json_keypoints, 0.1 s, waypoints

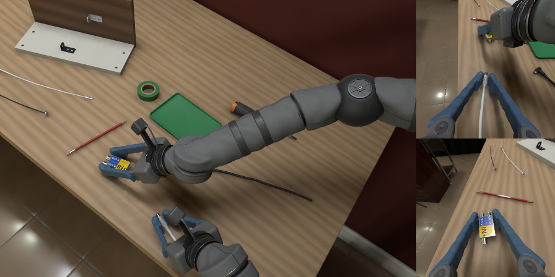R 744 186 20, 76 26 -59, 32 -95 0, 34. L 548 212 20, 75 -16 -64, -21 -98 0, 11. Camera 334 443 796, 30 -50 -81, -76 -64 11
{"right": {"points": [652.4, 154.6, 90.8, 735.4, 211.5, 20.0, 752.7, 160.9, 19.9]}, "left": {"points": [458.7, 231.2, 97.1, 545.1, 196.7, 19.8, 551.6, 227.1, 19.8]}}

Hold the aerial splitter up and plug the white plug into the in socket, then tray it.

{"right": {"points": [653.4, 150.6, 103.1, 741.4, 192.6, 32.4, 748.1, 173.8, 32.4]}, "left": {"points": [461.6, 227.9, 116.8, 549.3, 198.1, 39.9, 553.6, 217.9, 39.8]}}
